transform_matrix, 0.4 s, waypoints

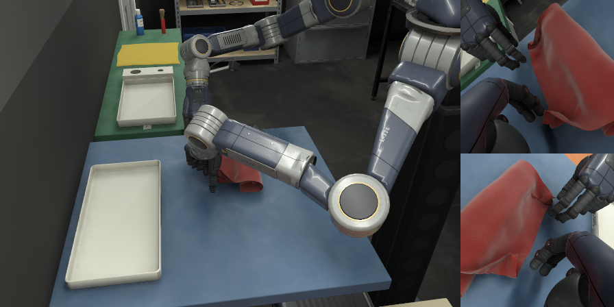R 471 -122 23, 0 0 -100, 4 100 0, 48, tips 15 15 124, 24 78 125, 6 78 125, -10 40 66, -22 39 60. L 471 64 24, 0 -1 -100, -3 100 -1, 49, tips 15 -15 124, 24 -79 125, 6 -79 125, -10 -40 66, -21 -39 60. Base. Camera 518 852 630, -10 -82 -56, -99 12 0
right matrix: -0.999 0.037 0.001 0.471 0.037 0.999 0.000 -0.122 -0.001 0.000 -1.000 0.023; gripper: 0.048; thumb: 0.015 0.015 0.124; index: 0.024 0.078 0.125; middle: 0.006 0.078 0.125; ring: -0.010 0.040 0.066; little: -0.022 0.039 0.060
left matrix: -0.999 -0.032 0.005 0.471 -0.032 0.999 -0.005 0.064 -0.005 -0.006 -1.000 0.024; gripper: 0.049; thumb: 0.015 -0.015 0.124; index: 0.024 -0.079 0.125; middle: 0.006 -0.079 0.125; ring: -0.010 -0.040 0.066; little: -0.021 -0.039 0.060
base: 0.000 0.000 0.000

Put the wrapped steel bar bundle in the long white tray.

right matrix: -0.994 0.106 -0.009 0.466 0.106 0.994 0.010 -0.120 0.010 0.009 -1.000 0.051; gripper: 0.059; thumb: 0.015 0.009 0.124; index: 0.024 0.085 0.125; middle: 0.006 0.085 0.125; ring: -0.010 0.040 0.065; little: -0.021 0.039 0.060
left matrix: -0.994 -0.110 -0.005 0.466 -0.110 0.994 -0.013 0.062 0.007 -0.013 -1.000 0.051; gripper: 0.060; thumb: 0.015 -0.008 0.124; index: 0.024 -0.086 0.125; middle: 0.006 -0.086 0.125
